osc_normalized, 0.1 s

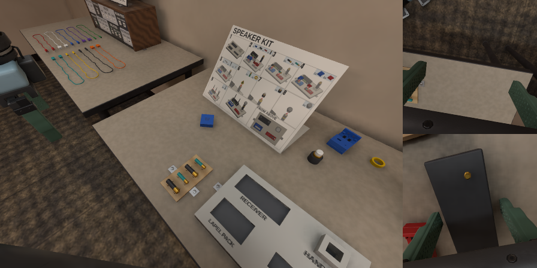R 396 -564 31, 0 -1 -100, 64 77 -1, 76. L 420 360 240, -1 0 -100, 66 75 -1, 110. Base. Camera 207 10 483, 66 9 -75, 13 -99 0

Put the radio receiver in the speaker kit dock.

[0.000, 0.000, 0.000, 0.000, 0.000, 0.000, -0.38, 0.000, 0.000, 0.000, 0.000, 0.000, 0.000, -1.00, 0.000, 0.000, 0.000]
